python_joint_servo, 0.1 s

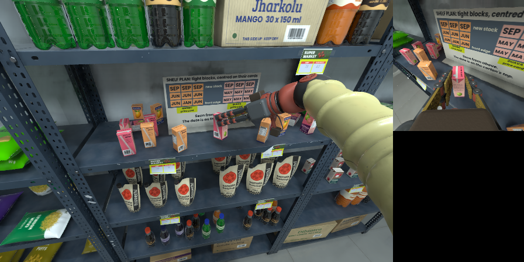R joints 25 -17 13 97 55 65 -74, 559 -18 124, 67 51 -54, 58 -81 -4, 32. Torso joints 33. Base. Head -10 32. Camera 62 175 396, 83 -15 -53, -17 -98 0
arm.servo_j([0.439, -0.293, 0.225, 1.688, 0.964, 1.140, -1.291])
arm.gripper.move(0.032)
torso.move(0.033)
base.move(0.000, 0.000, 0.000)
head.move(-0.174, 0.559)

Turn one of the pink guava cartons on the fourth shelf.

arm.servo_j([0.371, -0.345, 0.207, 1.726, 0.844, 0.989, -1.092])
arm.gripper.move(0.000)
head.move(-0.176, 0.561)
